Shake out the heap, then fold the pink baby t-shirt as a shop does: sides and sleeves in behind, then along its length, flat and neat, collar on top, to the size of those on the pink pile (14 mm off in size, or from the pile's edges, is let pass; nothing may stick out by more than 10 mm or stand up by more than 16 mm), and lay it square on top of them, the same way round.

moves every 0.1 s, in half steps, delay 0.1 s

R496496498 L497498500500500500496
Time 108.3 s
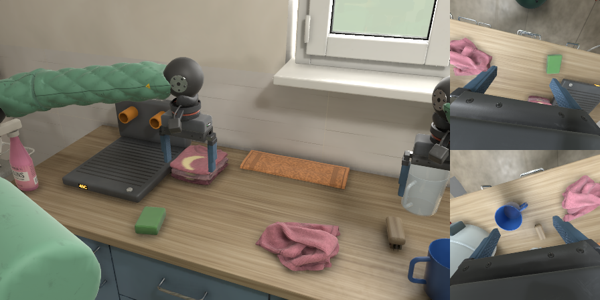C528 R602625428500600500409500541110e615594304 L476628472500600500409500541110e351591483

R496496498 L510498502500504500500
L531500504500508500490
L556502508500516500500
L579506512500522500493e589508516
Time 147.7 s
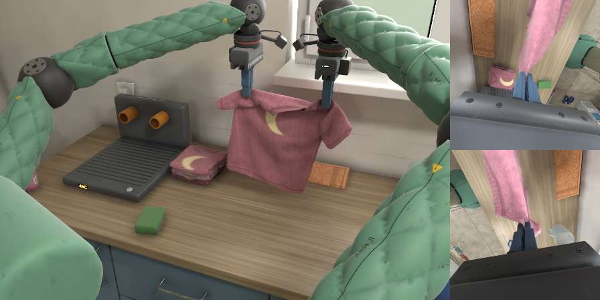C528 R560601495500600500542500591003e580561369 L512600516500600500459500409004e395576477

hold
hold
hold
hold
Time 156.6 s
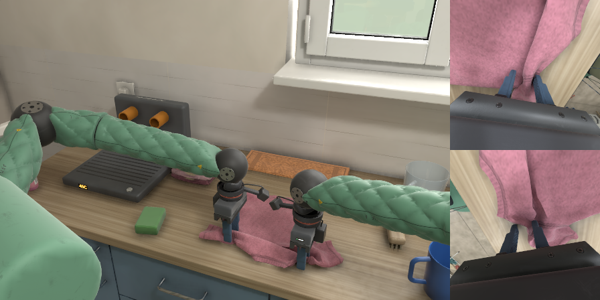C528 R544686450500600500542500591035e610596348 L500686477500600500459500409045e377607491

hold
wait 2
R499480499 L496480498
R500458497 L496458498
R500436497501496499500 L494436500500502500500
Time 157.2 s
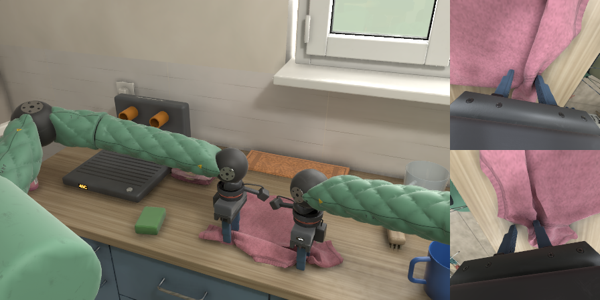C528 R544685450500600500542500591035e610596348 L500685477500600500459500409045e377607491

R500426497501492499500e493478495 L493426501500508500500e496474490
R500422500499482499500e492480500 L493422504500518500500
R500428503499472499503e493484504 L491426508500528500497
R502430509500468500500e494490505 L492430515500532500500
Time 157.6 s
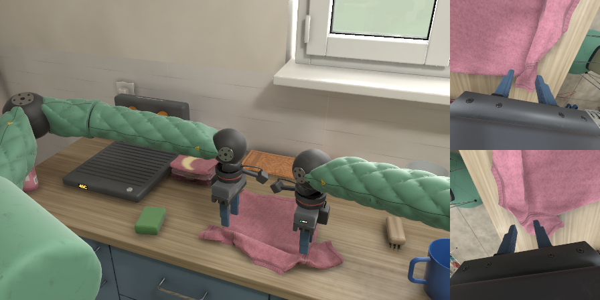C528 R545671450500600500535500594035e610591344 L499671477500600500453500412045e374600489

R502432511500466500500e493488507 L492432521500532500500
R504436513500466500500e492492512 L492434524500532500500
R506436516500468500500e492490512 L490436528500534500500
R508440517500468500500 L490440534500534500500
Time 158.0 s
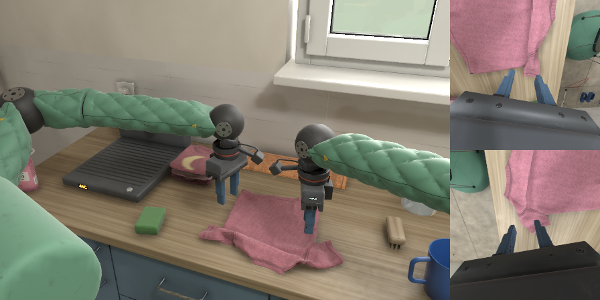C528 R546657452500600500511500599038e608588343 L498657482500600500433500426042e372596488

R509440522499466499500 L490444539500532500500
R509446524499466499500 L488446543500532500500
R507452526500468500500 L488452546500532500500
R509462522500474500500 L490462539500526500500
